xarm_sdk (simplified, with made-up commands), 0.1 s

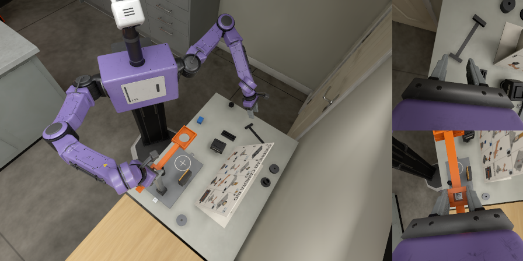R 533 -54 370, -28 42 -86, 83 57 1, 40. L 306 566 145, 36 28 -89, 61 -79 0, 45. Base. Camera 812 -30 1166, -43 20 -88, 34 94 5
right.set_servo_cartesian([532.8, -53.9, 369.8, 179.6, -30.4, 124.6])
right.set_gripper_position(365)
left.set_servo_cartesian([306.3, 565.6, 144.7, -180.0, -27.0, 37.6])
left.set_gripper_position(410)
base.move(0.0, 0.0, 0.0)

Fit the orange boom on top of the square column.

right.set_servo_cartesian([532.9, -53.8, 364.6, 179.2, -30.8, 124.8])
right.set_gripper_position(271)
left.set_servo_cartesian([306.1, 565.8, 144.7, -180.0, -27.0, 37.6])
base.move(-0.1, 0.0, 0.0)
